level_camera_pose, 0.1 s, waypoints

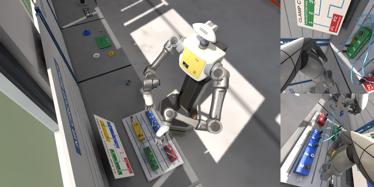R 71 1242 659, -14 99 -5, 26 -1 -97, 15, tips 16 29 122, 17 73 124, 7 47 80, -11 43 71. L 176 1181 332, 36 71 -61, 86 0 50, 15, tips 16 -29 122, 18 -73 123, 7 -47 80, -11 -43 72. Base. Camera 1406, 0 84 54, 100 0 0
R518811415486599495526499403015t500500500i500500500m500500500r500500500 L544795333536571439586500550015t500500500i500500500m500500500r500500500 B500500500

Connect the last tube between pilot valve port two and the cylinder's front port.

R513809420510599500510499400016 L544795333536571439586500550016
